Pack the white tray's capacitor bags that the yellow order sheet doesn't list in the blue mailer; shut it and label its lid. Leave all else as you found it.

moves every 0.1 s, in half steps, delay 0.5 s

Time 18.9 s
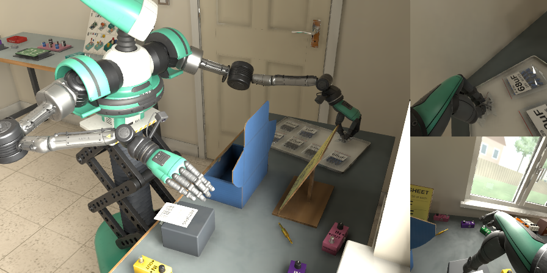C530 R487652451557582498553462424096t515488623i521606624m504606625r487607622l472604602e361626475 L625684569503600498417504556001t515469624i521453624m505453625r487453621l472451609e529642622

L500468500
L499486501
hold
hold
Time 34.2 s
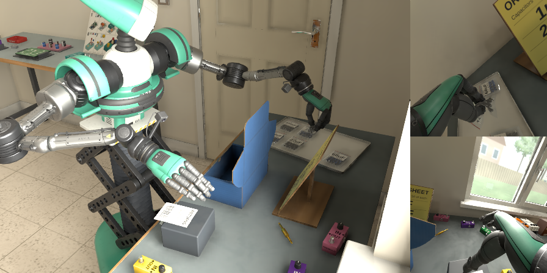C530 R486652451557582498553462424096t515488623i521606624m504606625r487607622l472604602e361626475 L593667558503600499418503557000t514469624i522454624m504453626r487453622l472451609e526648639

L500500500
hold
hold
hold
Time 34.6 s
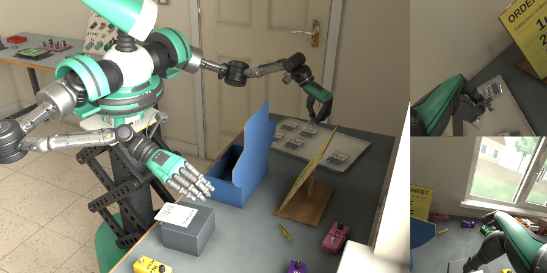C530 R486652451557582498553462424096t515488623i521606624m504606625r487607622l472604602e361626475 L593664558503600499418503557000t513469624i521454624m504453626r487453622l472451609e527647638

hold
hold
hold
hold
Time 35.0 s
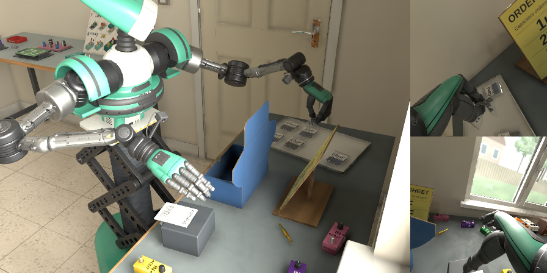C530 R486652451557582498553462424096t515488623i521606624m504606625r487607622l472604602e361626475 L593664558503600499418503557000t513469624i521454624m504453626r487453622l472451609e527647638

hold
L497500500
L487500501
L474500502
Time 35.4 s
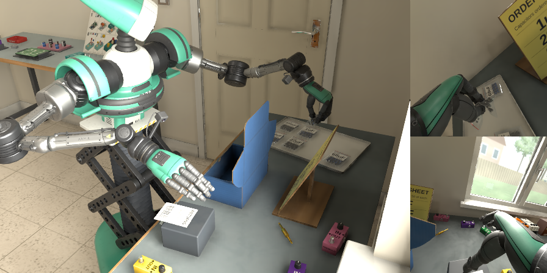C530 R486652451557582498553462424096t515488623i521606624m504606625r487607622l472604602e361626475 L593664558503600499418503557000t513469624i521454624m504453625r487453622l472451609e527647638

L452498500500498500500
L429498502500496500500
L408500503500496500500
L397500502500496500500
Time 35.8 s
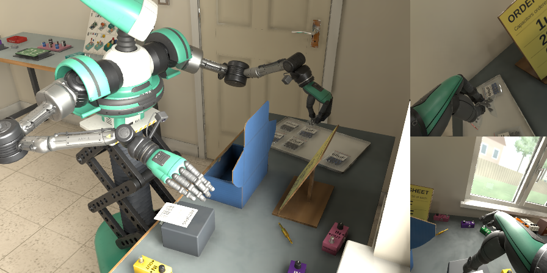C530 R487652451557582498553462424096t515488623i521606624m504606625r487607622l472604602e361626475 L592664558503600499418503557000t513469624i521454624m504453625r487453622l472451609e526647639

L392500500500494500500e487504533
L392500500
L392500500500496503500
L394500493500496503500
